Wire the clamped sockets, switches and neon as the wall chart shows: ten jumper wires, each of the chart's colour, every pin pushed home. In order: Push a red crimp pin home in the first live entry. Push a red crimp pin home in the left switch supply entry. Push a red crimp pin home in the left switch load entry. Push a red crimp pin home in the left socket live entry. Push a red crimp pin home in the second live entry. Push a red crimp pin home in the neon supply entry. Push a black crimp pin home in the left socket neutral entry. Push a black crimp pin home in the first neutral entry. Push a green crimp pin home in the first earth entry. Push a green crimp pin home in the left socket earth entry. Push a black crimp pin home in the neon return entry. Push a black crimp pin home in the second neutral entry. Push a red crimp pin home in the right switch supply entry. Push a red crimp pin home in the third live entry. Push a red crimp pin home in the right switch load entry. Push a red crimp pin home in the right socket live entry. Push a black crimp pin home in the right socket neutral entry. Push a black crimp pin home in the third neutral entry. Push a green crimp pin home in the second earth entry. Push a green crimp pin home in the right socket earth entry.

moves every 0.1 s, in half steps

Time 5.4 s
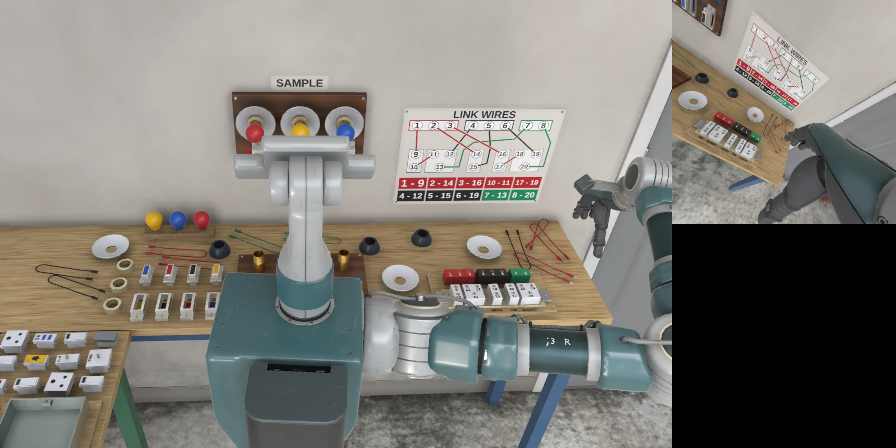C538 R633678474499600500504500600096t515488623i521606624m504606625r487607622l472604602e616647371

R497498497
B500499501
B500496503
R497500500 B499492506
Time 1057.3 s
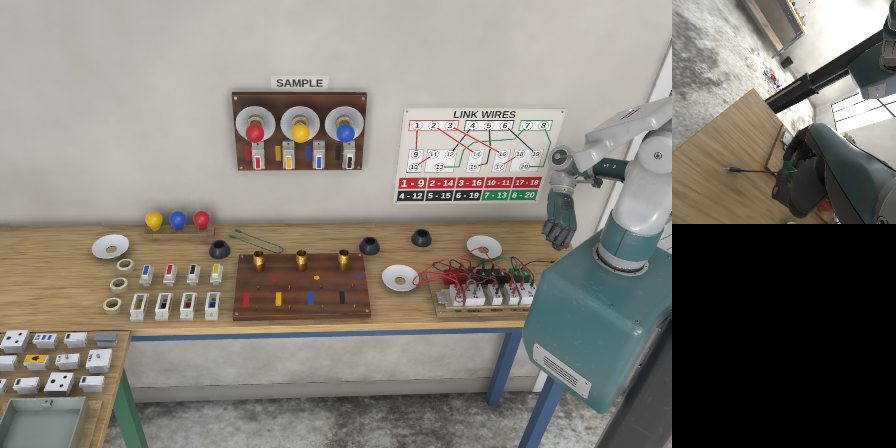C538 R652746541472595488509490401004t518533606i518561608m506544575r490540566l479539559e701671508

R517558523500484506500
R509542508
R504520501500498500500
R500506497
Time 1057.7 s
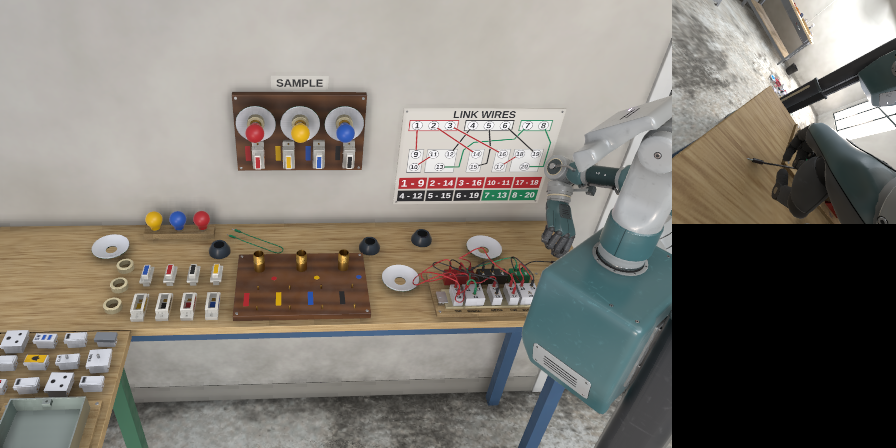C538 R654753543471594485515489402004t518533606i518561608m506544575r490540566l479539559e697677510

hold
hold
hold
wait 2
R501498496501510504500t500498500i500502500
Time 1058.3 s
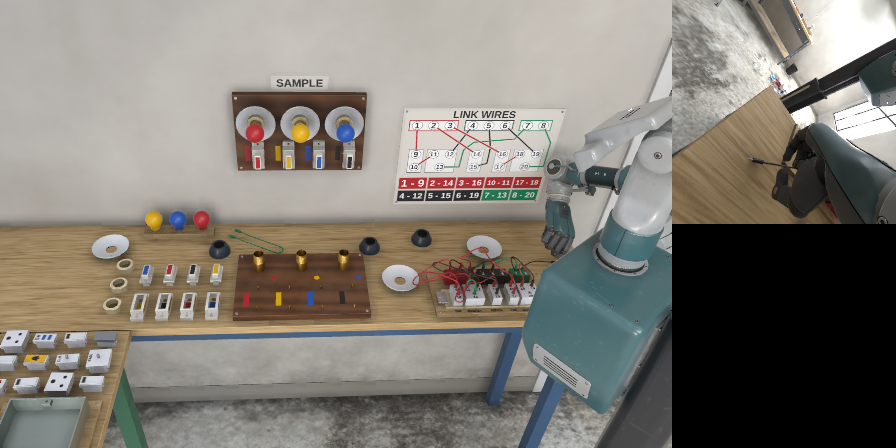C538 R653754543470594485514489402004t518533606i518561608m506544575r490540566l479539559e697677511

R501496496500518511500
R503494494500528517500
R501494493500536523500
R501494490502542527500
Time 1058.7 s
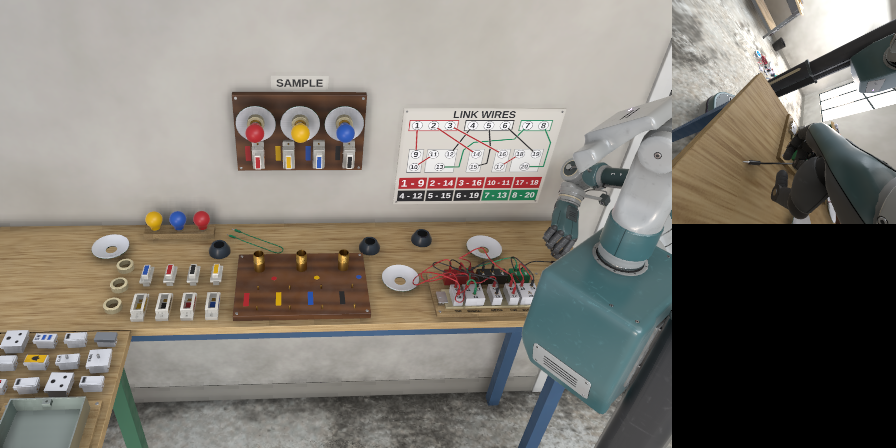C538 R653753543456589494493490401007t518531606i518563608m506544575r490540566l479539559e702673507

R501494490503544528500
R501492490506546528500
R501492490509548528500
R501494490512548528500
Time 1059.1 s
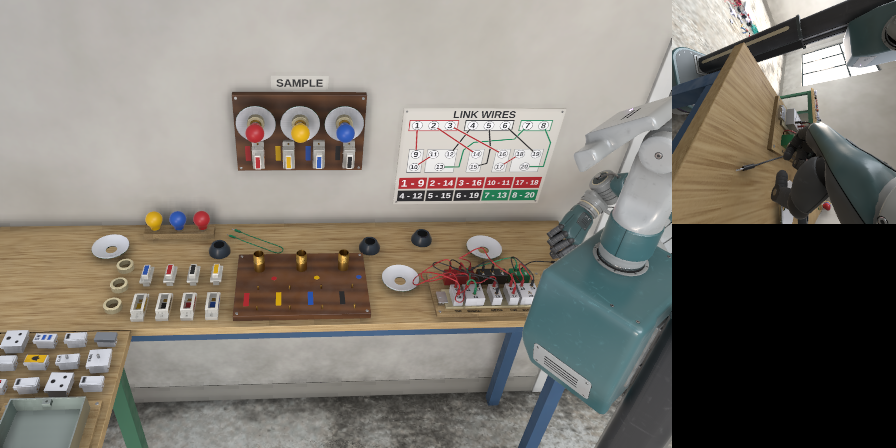C538 R653751542440579516462490408007t518531606i518563608m506544575r490540566l479539559e709664500

R501494490513546527500
R501494490513540524500
R501494493513534518500
R500496494510526513500
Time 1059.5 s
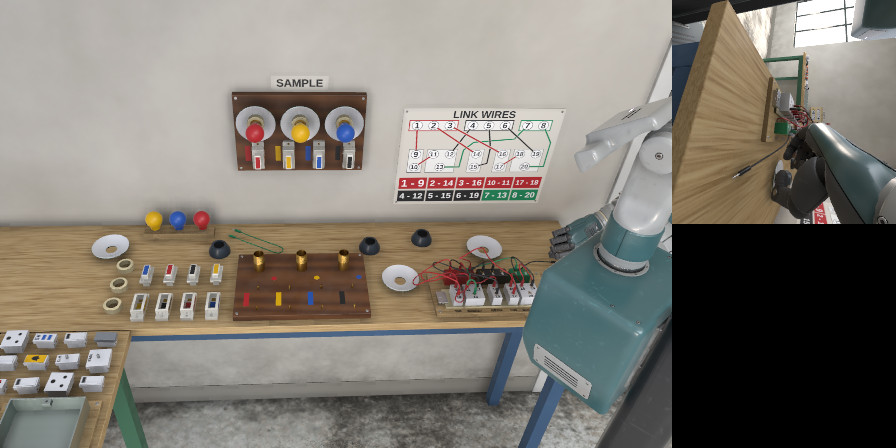C538 R653750542437567540439490421007t518531606i518563608m506544575r490540566l479539559e713655496

R499498496507518510500
R499498496503510506500
hold
hold
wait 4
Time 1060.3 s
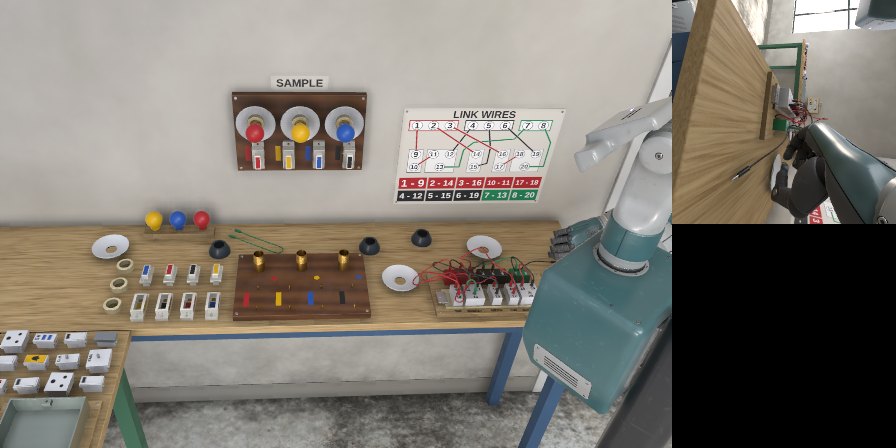C538 R653750542438564545435489425007t518531606i518563608m506544575r490540566l479539559e713653495

R499498499497490497500
R499498499496478493500
R497500500493466487500
R497500500490458485500
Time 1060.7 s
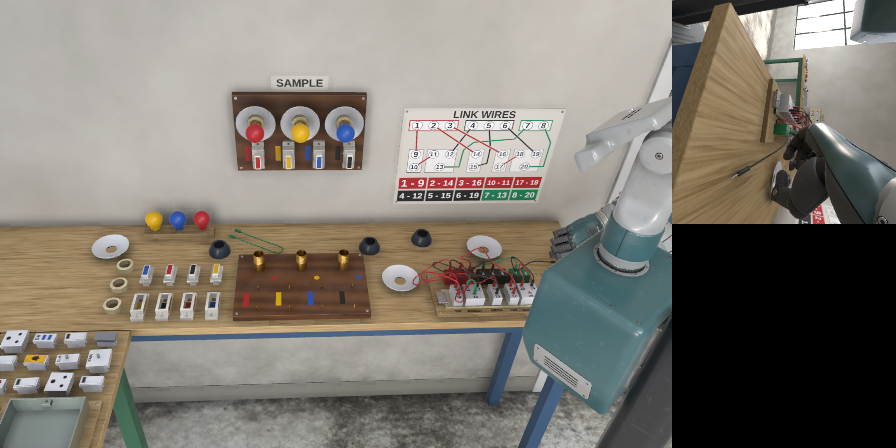C538 R653750542435568534446490417007t518531606i518563608m506544575r490540566l479539559e712656496

R499498501490452482500
R499498501491448477500
R499498499494446475500
R499498499496444473500
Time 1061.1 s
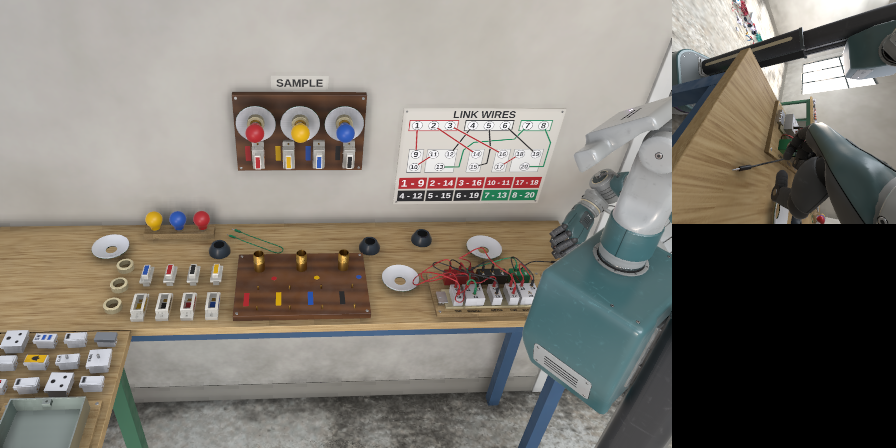C538 R653750541439579505478490403007t518531606i518563608m506544575r490540566l479539559e708666501

R499500499497444475500
R497502500500444475500
R496504499503444475500
R496506496504446476500
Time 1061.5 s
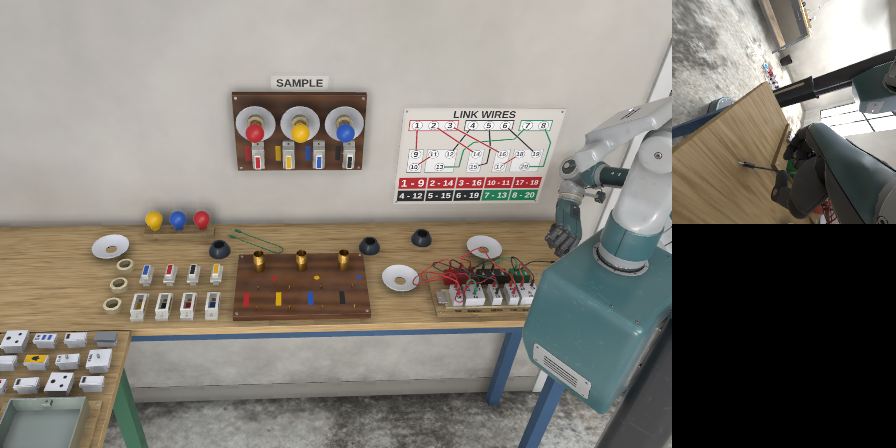C538 R654751541457589483517490402007t518531606i518563608m506544575r490540566l479539559e701675508

R496508496507450479500e463520529
R499510496507458482500
R499506496506470486500
R499506496503480491500
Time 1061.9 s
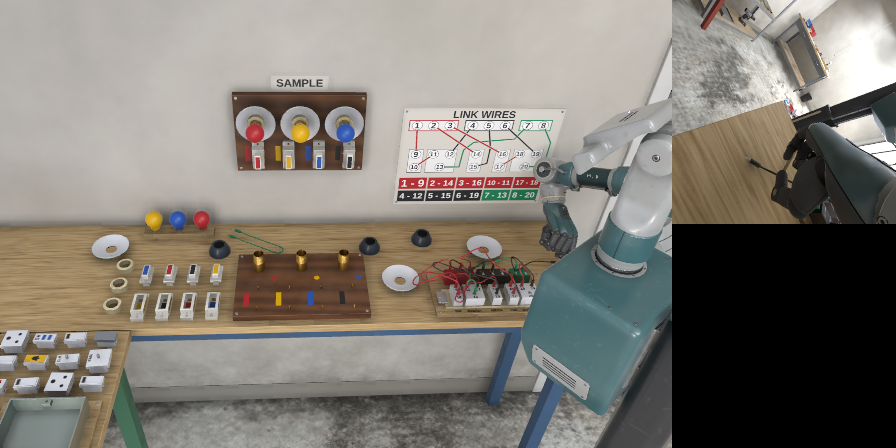C538 R654753540475594477545490411007t518531606i518563608m506544575r490540566l479539559e695678512

R499502496501490496500
R500500497501496499500
hold
hold
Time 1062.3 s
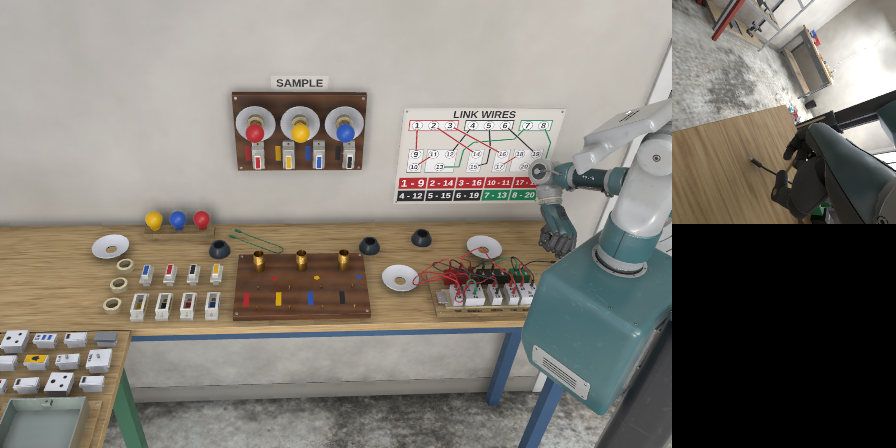C538 R654753540478595476549490413007t518531606i518563608m506544575r490540566l479539559e694679512

hold
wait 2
R503510500506498491500
R507520501511494480500
R509534503517492472500
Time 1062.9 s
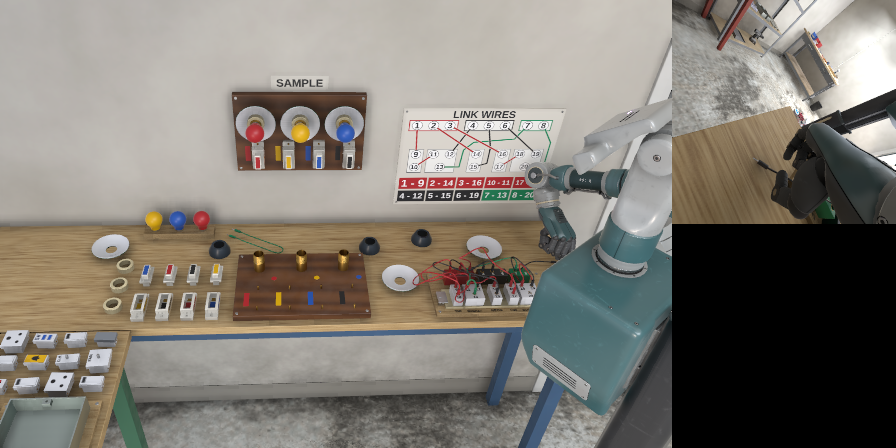C538 R656757541487597481550489414007t518531606i518563608m506544575r490540566l479539559e693680513

R509540506518490470500
R509538506514492477500
R506528503508496486500
R504518499506498491500
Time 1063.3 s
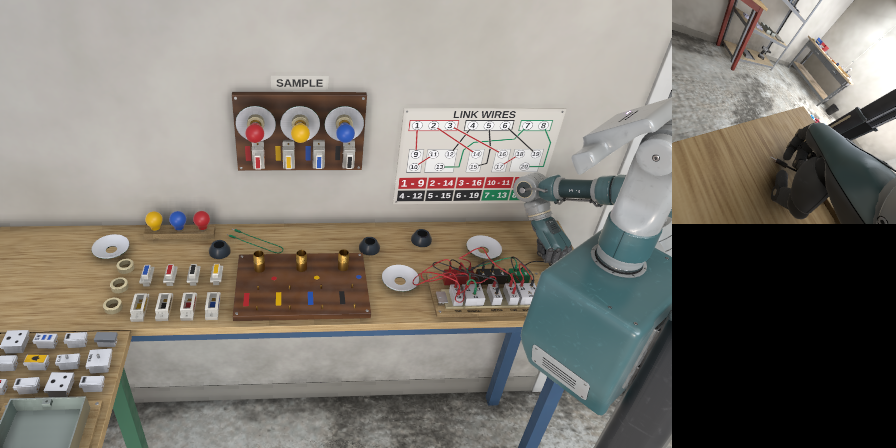C538 R658764543503599489553489416007t518531606i518563608m506544575r490540566l479539559e690683514

R500512497
R500506497
hold
hold
R500496494t500504501i500495500
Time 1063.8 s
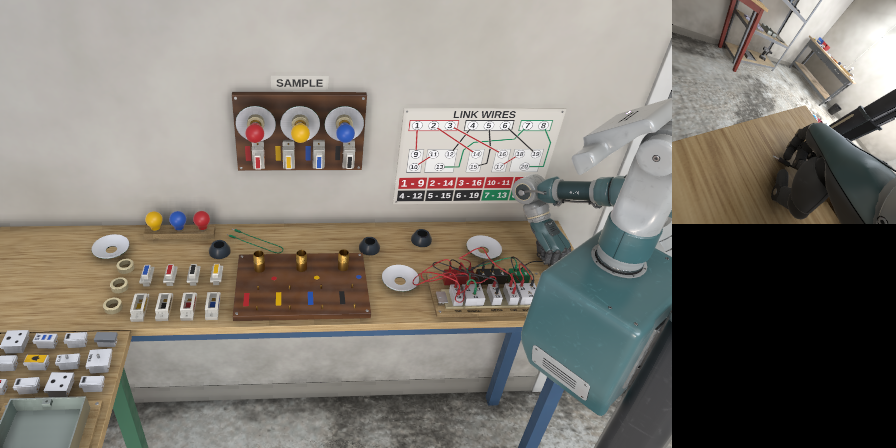C538 R658765543504599490553490416006t518532605i518563608m506544575r490540566l479539559e689684514

R500490494
Ri501495500
Rt500502500i501495499
Ri501495500
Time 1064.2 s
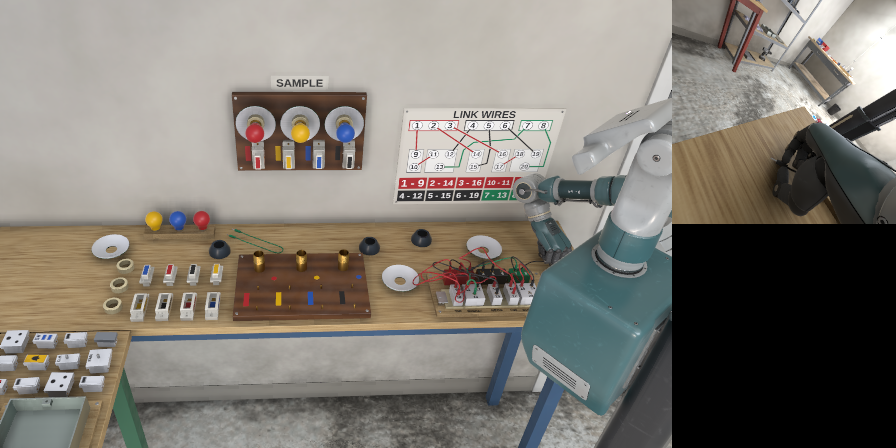C538 R658764543504599490553489416000t518536606i519557608m506544575r490540566l479539559e689683514

Rt500501500i500495500
Rt500502498i500496498m500500499
Rt502513492i503488491m500500497r500500498l500500498
Rt503522484i505480483m500500497r500500497
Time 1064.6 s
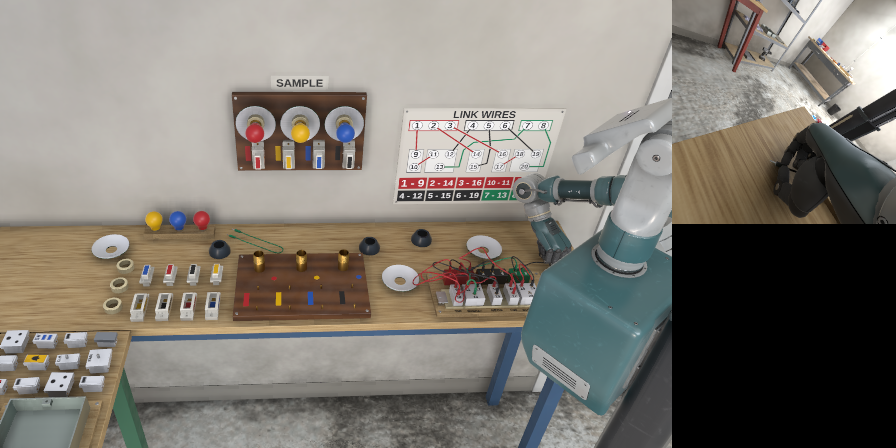C538 R658764543504599490553489416000t518538605i519553607m506544573r490540565l479539558e689683514

R500496497t504525482i506477481m500500497l501500497
R500494497t504525482m500500497r500500497
R500490497t504525482m500500497r500500497l501501497
R500480497t504526481i506477481m500500497
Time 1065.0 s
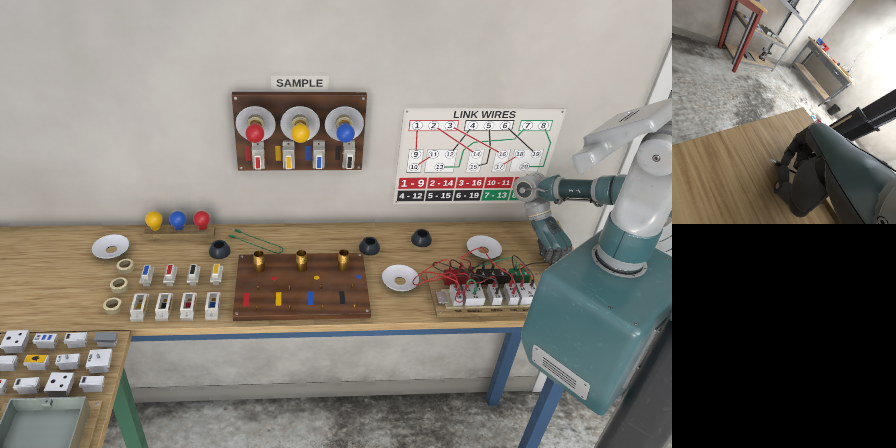C538 R658763543504599490553489416000t518538606i519552607m507544569r490540561l479540555e690683514

R500472497t504526480i506476480m500500497r500500497l500500498
R500470497t504526480m500500497l500500498
R500474497
R500484497i506475479m500500497r500501498l500501498
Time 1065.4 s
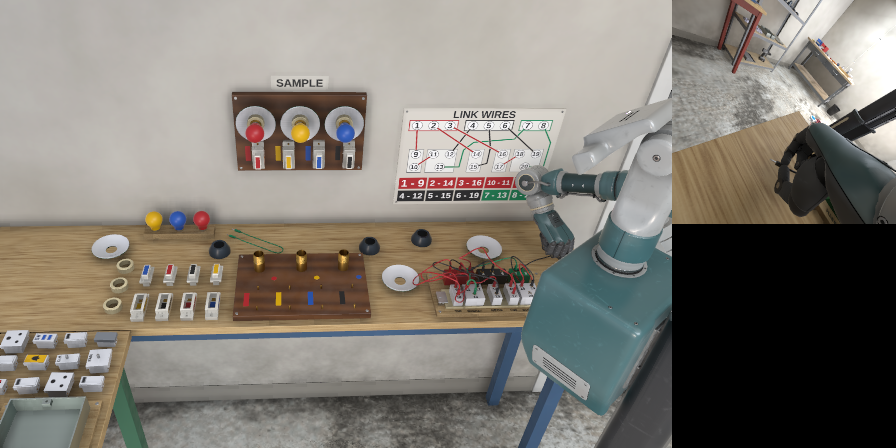C538 R658757543504599490553490416000t517539606i519553608m507544566r490540559l479540553e691681514

hold
R500498497
Rt505527479m500501499r499501499l500501499
hold
hold
Rr500501499
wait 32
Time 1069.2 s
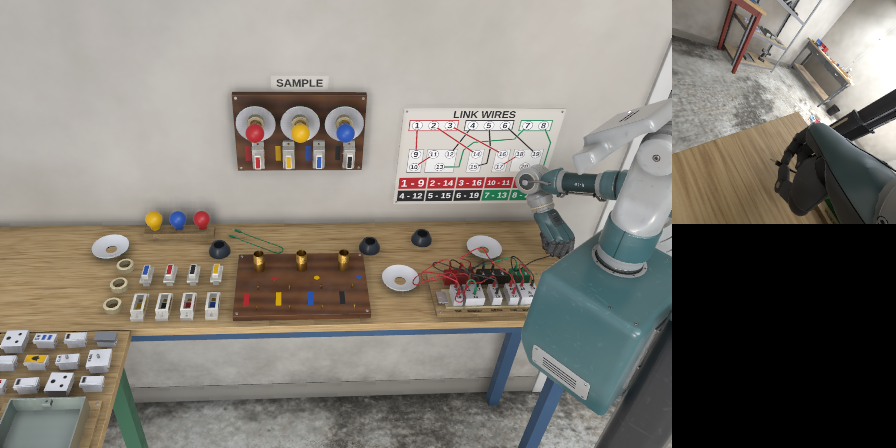C538 R658757543504599490553489416000t517539606i519553608m507545563r490542556l478542551e692680514

hold
hold
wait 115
R499498496500498500500
R500500494501490499500
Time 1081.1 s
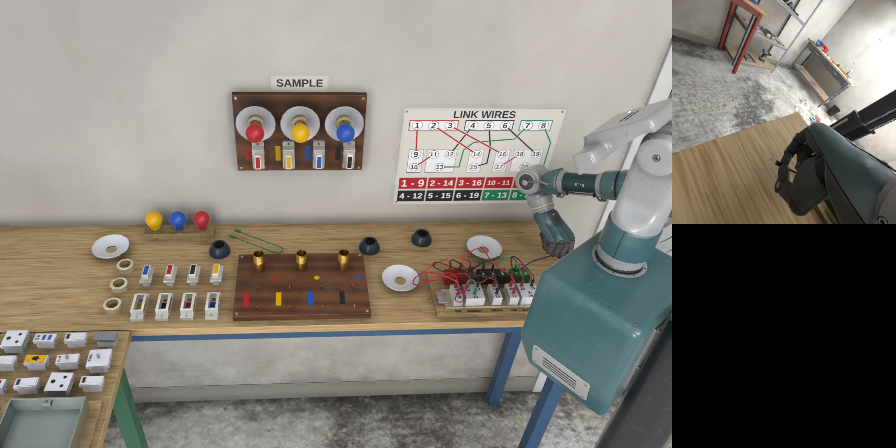C538 R658757543504599490554489417000t517539606i519553608m507545563r490542556l478542551e692680514

R501500493504480499500
R503502489507468496500
R504504484508458494500
R507506482510450496500
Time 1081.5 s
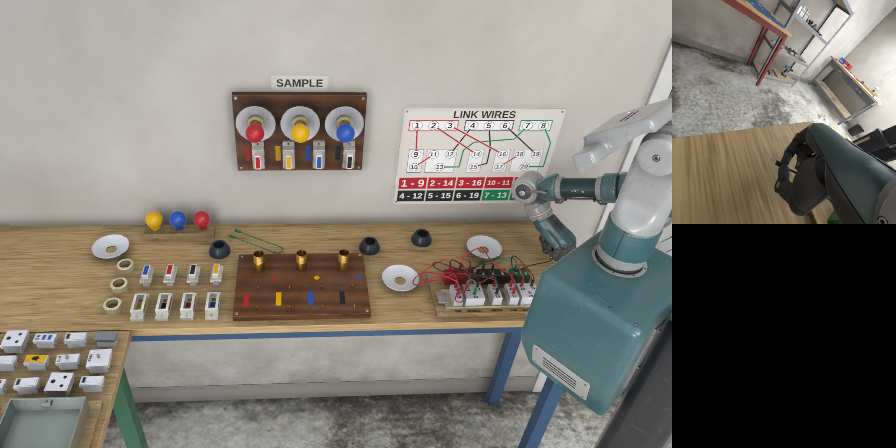C538 R659758541508600496573491432000t517539606i519553608m507545563r490542556l478542551e693680513

R507506482510446496500
R507508482511444497500
R508510480511444497500
R508510477511444500500
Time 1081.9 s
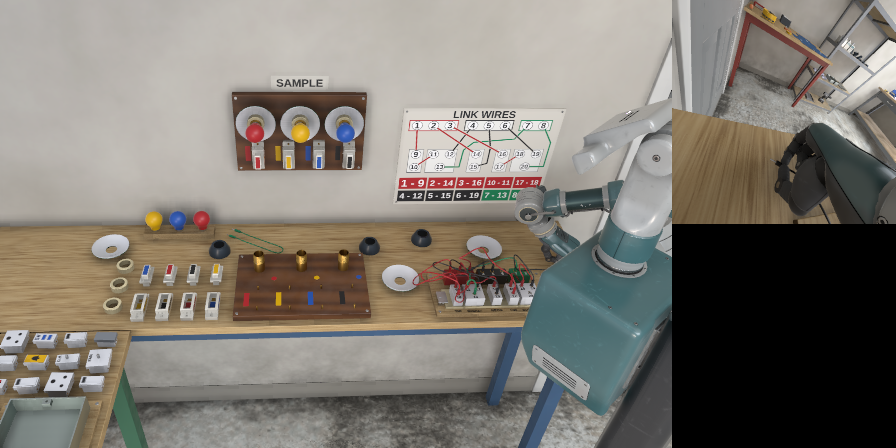C538 R661760538509599508594494467000t517539606i519553608m507545563r490542556l478542551e696678511

R508512477511446500500
R507516482510454501500
R504516484507464501500
R503514489504478501500
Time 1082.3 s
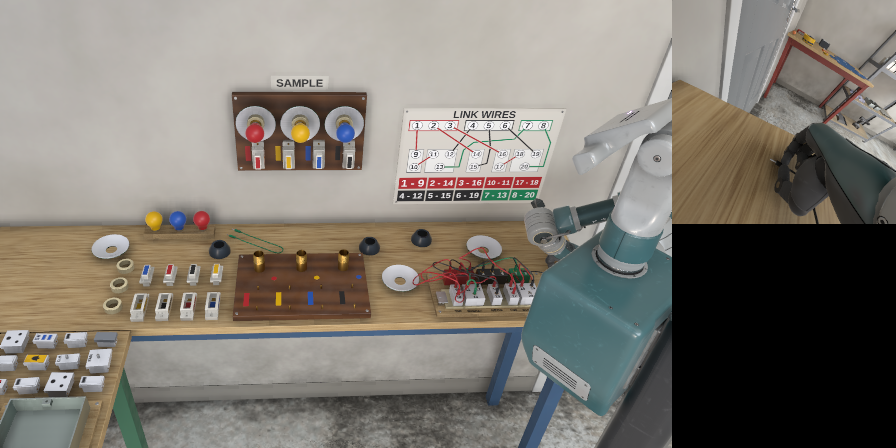C538 R662763535504599516600496497000t517539606i519553608m507545563r490542556l478542551e701676508

R501512493503490500500
hold
hold
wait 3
R501498499
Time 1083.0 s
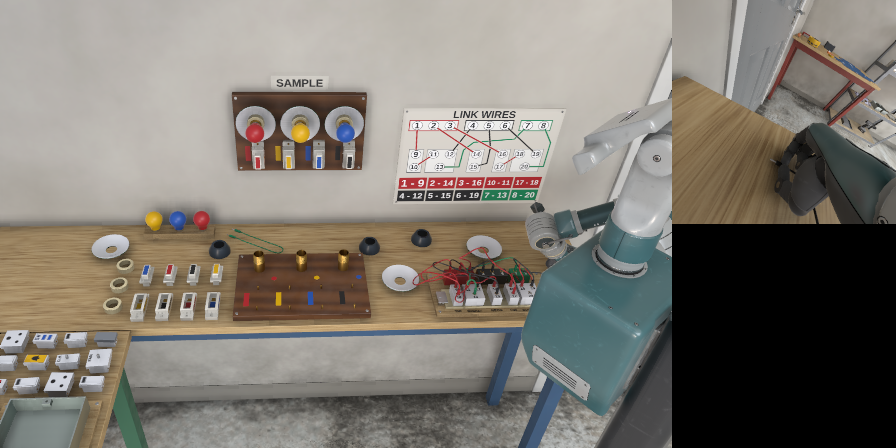C538 R662765535504598517600496499000t517539606i519553608m507545563r490542556l478542551e701676507

hold
hold
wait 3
Ri507474478
R500500497t504523483i505478482m500500501r500500501l500500501
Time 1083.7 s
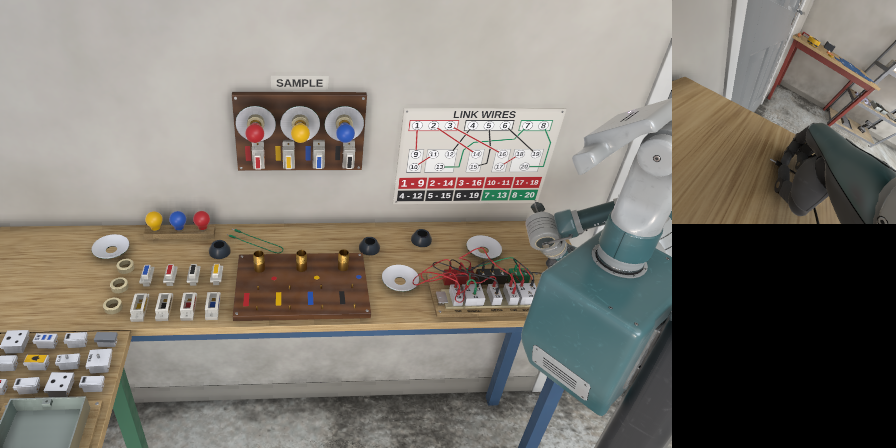C538 R662765535504598517600496499000t517539606i519553608m507545563r490542556l478542551e701676507

Rt502510493i502492493m500499505r500499502l501498503
R500498497t500496499i499506499m500499509r500498505l501498504
R500490497497500500500t500492501i499510500m500499505r500498508l501498507
R499480496493500501500t500490501i499511500
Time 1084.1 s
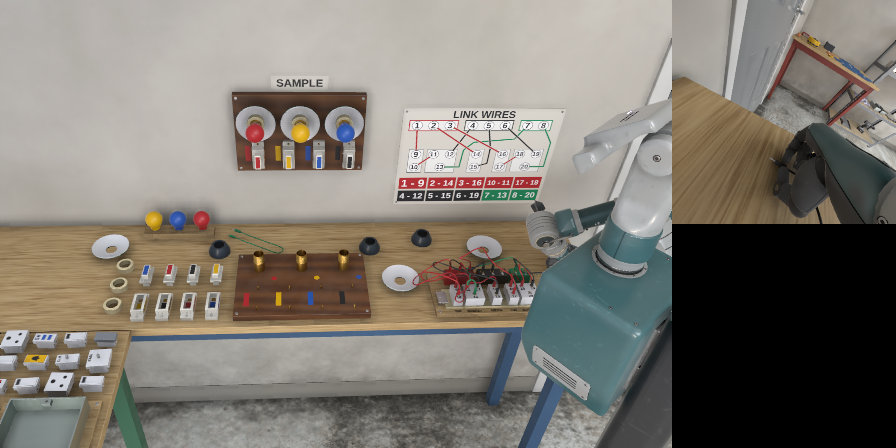C538 R662764535504599515600496499003t518534606i518560607m507543570r490540563l479539557e701675507

R499472493482500502500t500493501i499507501m500500502r500500504
R500468492470500499500t500498500i500501500m499500504r500500502
R500468489462502499500t500501500l500500501
R498472487458502500500
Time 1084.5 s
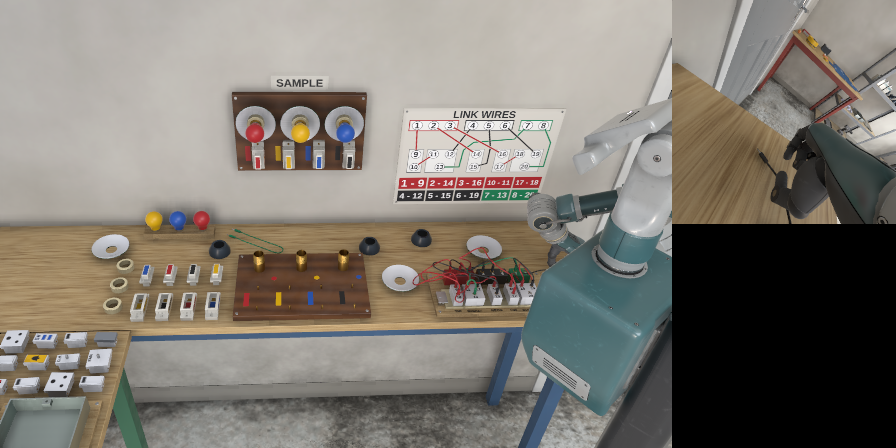C538 R662757532504600493600496499008t518530607i518564608m506543574r490540566l479539559e702673507

R500478489462502502500
R499482490467500502500
R500488492475500500500
R500492494483500500500
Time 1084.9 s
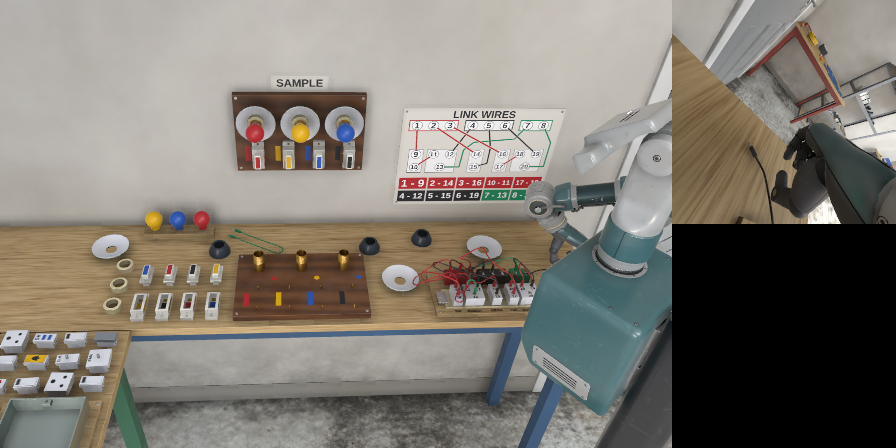C538 R662754530503596471600497500007t518531607i518563608m506543574r490540566l479539560e701673508

R500496494
hold
hold
hold
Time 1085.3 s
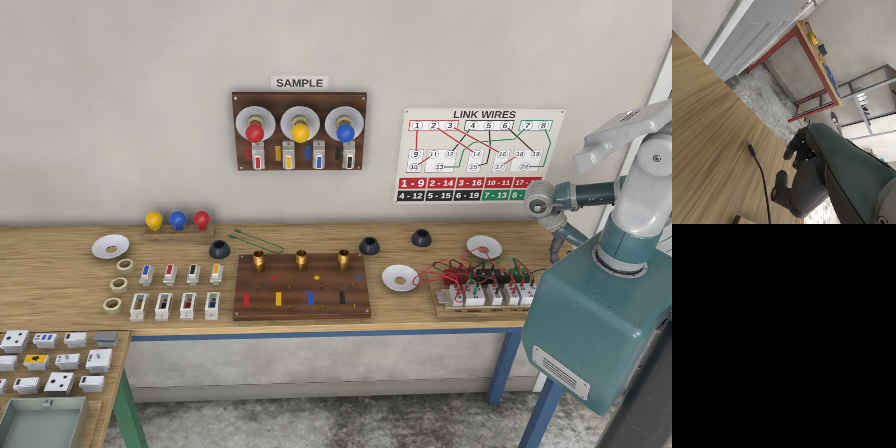C538 R662754530503595469600497500007t518531607i518563608m506543574r490540566l479539560e701673508

hold
hold
hold
hold
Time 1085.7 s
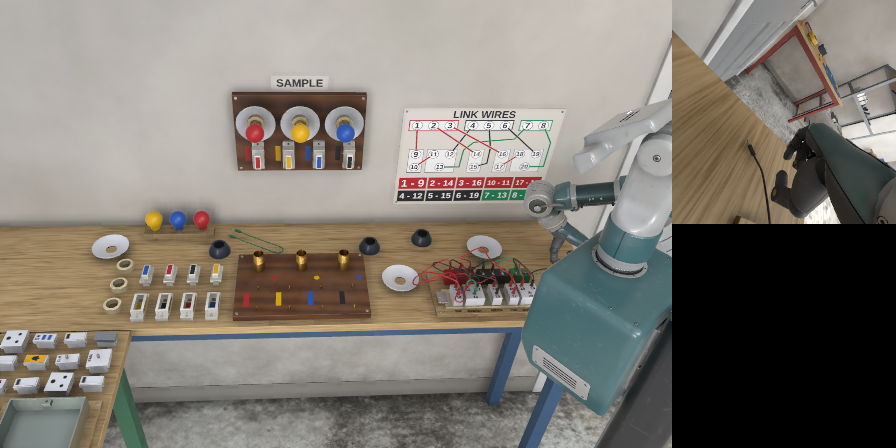C538 R662754530503595469600497500007t518531607i518563608m506543574r490540566l479539560e701673508

hold
R500498500496514499500
R500496503493528499500
R501496504490542499500
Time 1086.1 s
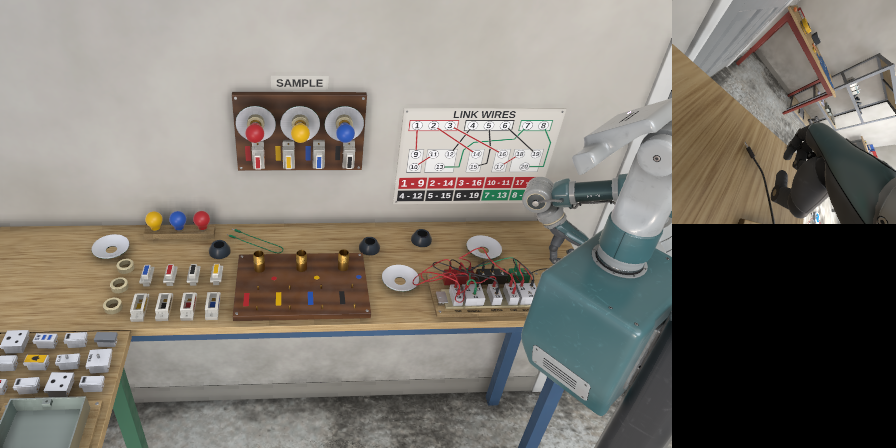C538 R662753530499594466599496486007t518531607i518563608m506543574r490540566l479539560e700674509

R501494504489552500500
R501494504487560502500
R501492507486566503500
R501492507486570506500
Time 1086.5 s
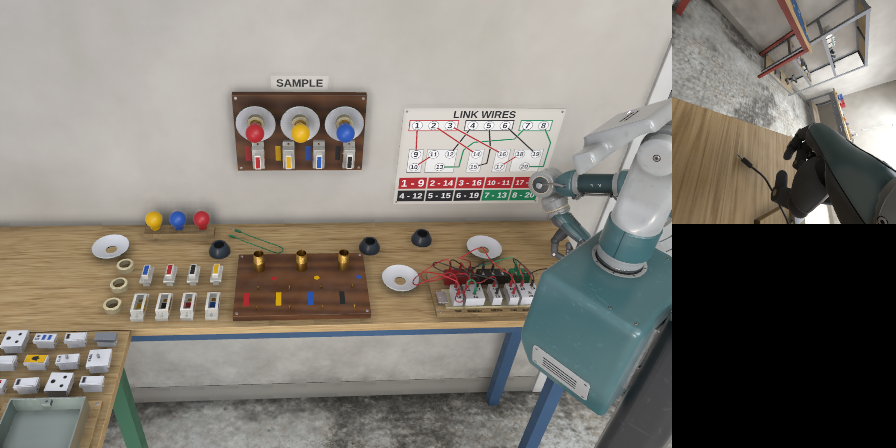C538 R662752531484591461587494450007t518531607i518563608m506543574r490540566l479539560e699675509

R501492507486570509500
R503492506487570510500
R503492506489568511500
R503492506492562511500
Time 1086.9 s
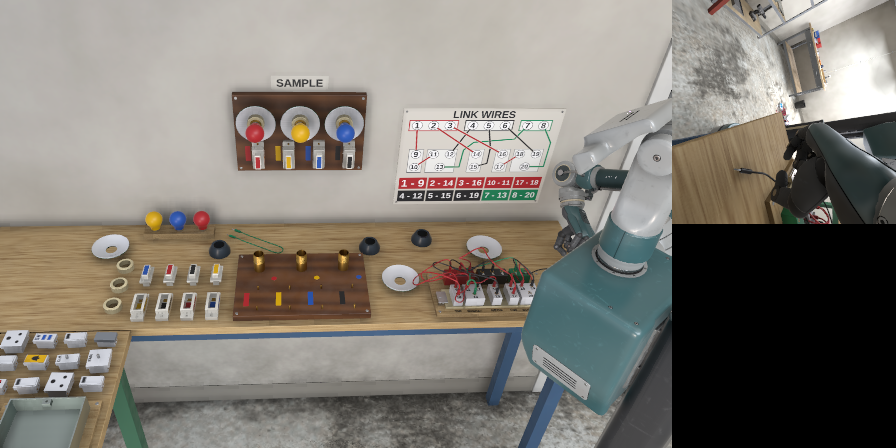C538 R661751534457585469546491412007t518531607i518563608m506543574r490540566l479539560e702673507

R501494504493552510500
R501496501494538509500
R500498500497524506500
R501498499500512503500
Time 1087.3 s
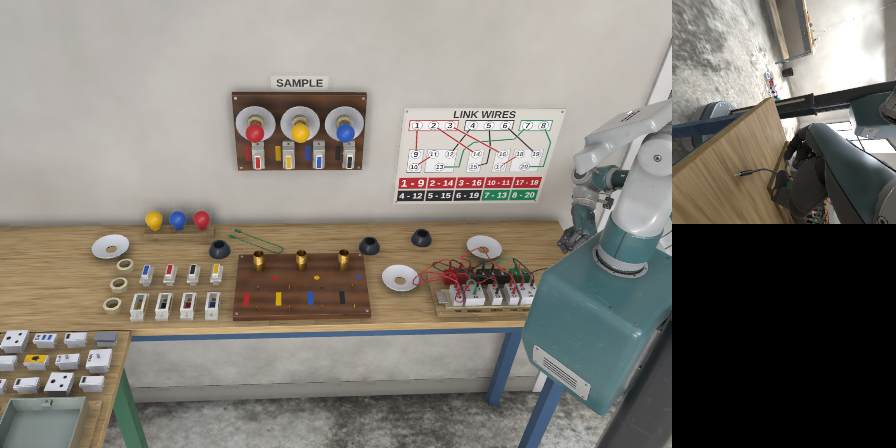C538 R661750535446582478523490403007t518531607i518563608m506543574r490540566l479539560e705671505

R500498497500504500500
hold
R499498496500500500500
hold
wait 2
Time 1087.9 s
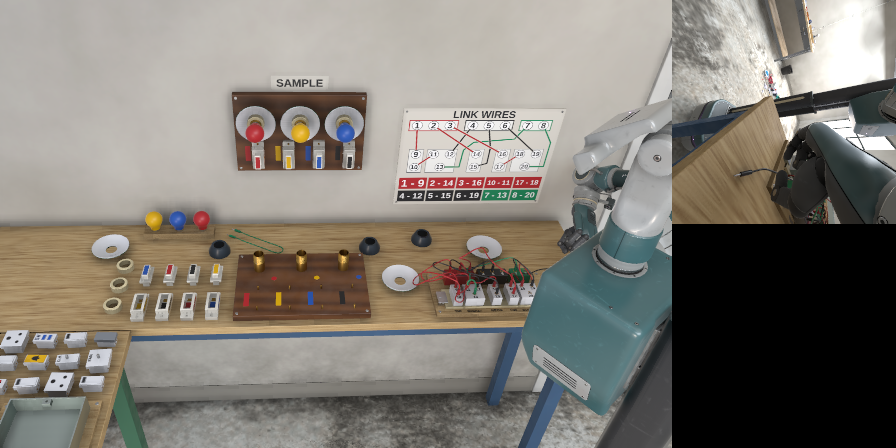C538 R661750535446581479523490403007t518531607i518563608m506543574r490540566l479539560e705671505

R499500499501488496500
R497502500503474491500
R494504500506460486500
R493506499508450483500e470516524
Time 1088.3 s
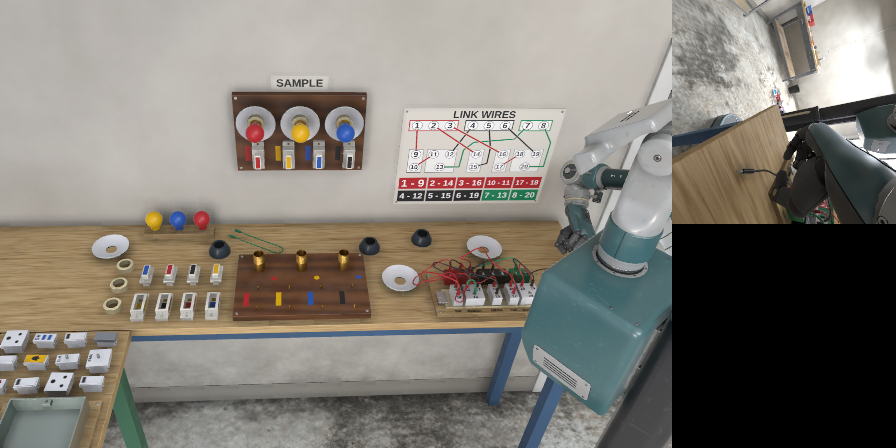C538 R661751535458586471542490410007t518531607i518563608m506543574r490540566l479539560e702673507

R493506499511440480500
R494506500514436480500
R496506499514440483500
R496504499514450486500
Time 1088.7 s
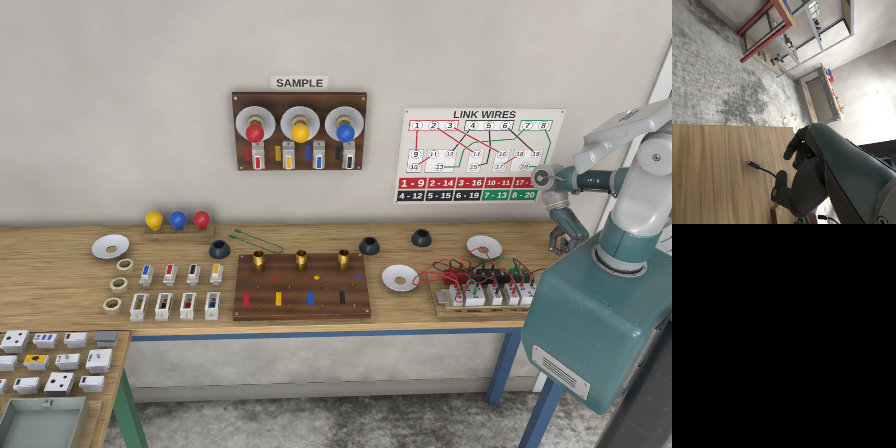C538 R661752536480592466573490432007t518531607i518563608m506543574r490540566l479539560e697676511

R497504497510464490500
R499502496507476493500
R499500496506488497500
R500500497503496500500
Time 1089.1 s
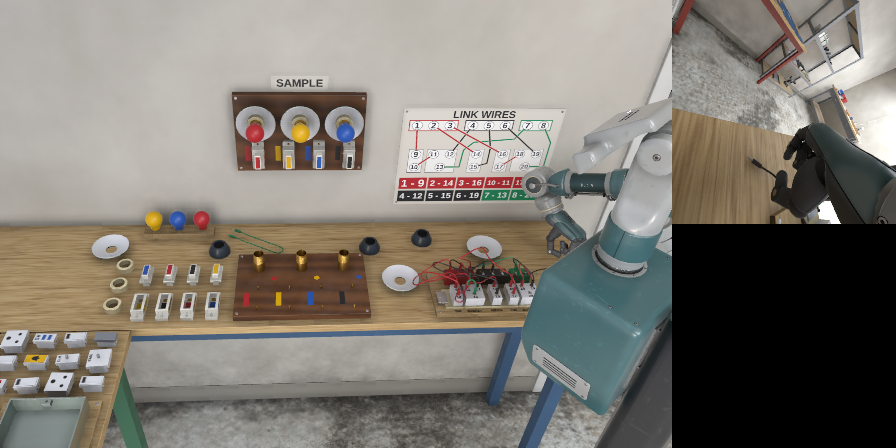C538 R661753536492595469584490447007t518531607i518563608m506543574r490540566l479539560e696676512

hold
hold
hold
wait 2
R501508501508498494500t500501499i500498499
